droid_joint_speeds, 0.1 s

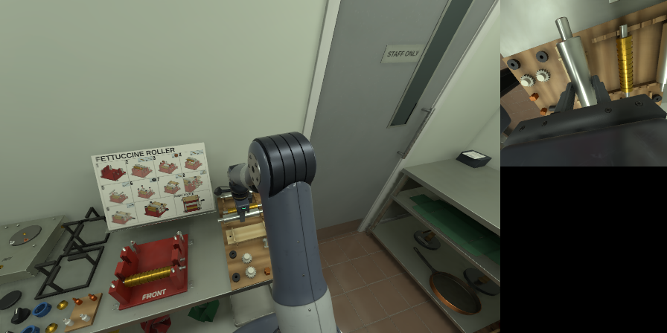R joints -6 37 88 0 55 -85, 513 44 130, 0 0 -100, 100 1 0, 35. Torso joints 568. Base. Camera 26 132 749, 78 -20 -59, -25 -97 0

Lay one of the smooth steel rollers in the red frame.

[-0.58, -0.24, 0.19, 0.00, 0.04, 0.58, 0.76, 0.000, 0.000, 0.000, 0.00]
